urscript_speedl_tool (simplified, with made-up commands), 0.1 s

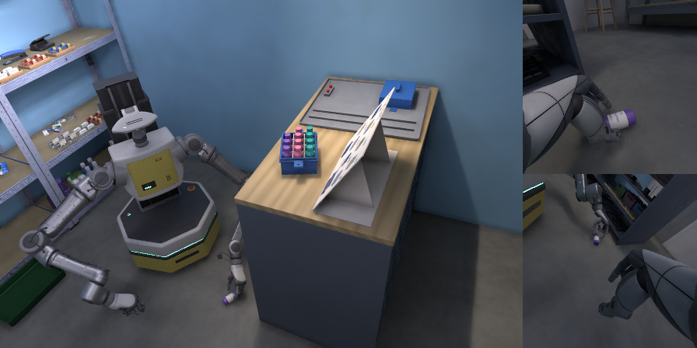R -727 1462 921, 0 100 0, 99 0 16, 31, tips 13 18 134, 16 83 135, 7 47 80, -11 44 71. L -328 1648 1113, -42 86 -29, -57 0 82, 30, tips 13 -19 134, 16 -83 136, 7 -47 80, -11 -43 71. Base. Camera 1700, -7 62 78, 99 11 0

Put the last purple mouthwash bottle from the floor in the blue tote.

right: speedl(in_tool([0.000, 0.000, 0.000, 0.00, 0.00, 0.00]), a=5)
right: rq_move(179)
right: set_thumb([0.000, 0.000, 0.000])
right: set_index([0.000, 0.000, 0.000])
right: set_middle([0.000, 0.000, 0.000])
right: set_ring([0.000, 0.000, 0.000])
left: speedl(in_tool([-0.040, 0.004, 0.054, 0.00, 0.00, 0.00]), a=5)
left: rq_move(182)
left: set_thumb([0.000, 0.000, 0.000])
left: set_index([0.000, 0.000, 0.000])
left: set_middle([0.000, 0.000, 0.000])
left: set_ring([0.000, 0.000, 0.000])
set_base([0.000, 0.000, 0.00])
